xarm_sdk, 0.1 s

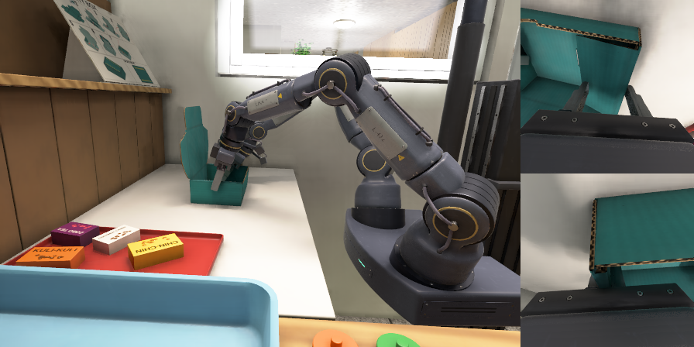R 570 -364 24, 54 -4 -84, 6 100 -1, 9. L 570 -156 70, 32 -19 -93, 5 98 -18, 61. Base. Camera 461 726 323, -3 -97 -25, -100 2 3
right.set_servo_cartesian([570.0, -363.6, 23.8, -179.6, 32.6, 176.7])
right.set_gripper_position(69)
left.set_servo_cartesian([569.8, -155.7, 69.6, -168.7, 19.1, -179.0])
left.set_gripper_position(471)
base.move(0.0, 0.0, 0.0)

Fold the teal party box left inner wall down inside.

right.set_servo_cartesian([570.2, -364.2, 18.4, -179.6, 34.5, 176.5])
right.set_gripper_position(33)
left.set_servo_cartesian([577.2, -156.3, 52.1, -175.2, 25.5, -180.5])
left.set_gripper_position(424)
